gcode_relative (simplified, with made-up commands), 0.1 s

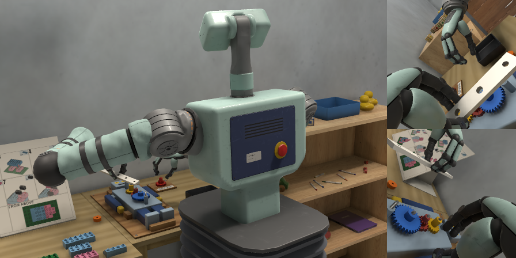R 421 26 131, 26 23 -94, 70 62 35, 26, tips 13 22 104, 20 60 105, 6 61 105. L 448 186 157, 9 -23 -97, -22 95 -24, 17, tips 13 -25 104, 20 -54 105, 6 -54 105. Base. Camera -1023 862 754, 80 -54 -27, -56 -83 -2

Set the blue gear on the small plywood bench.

T1 G91 G1 X4.6 Y21.6 Z-3.0 A-2.8 B3.1 C-0.1 S19.9
T1 M100 (index) 0.0 -0.9 -0.3
T2 G91 G1 X-5.8 Y17.7 Z0.6 A-2.3 B-0.4 C3.0 S2.1
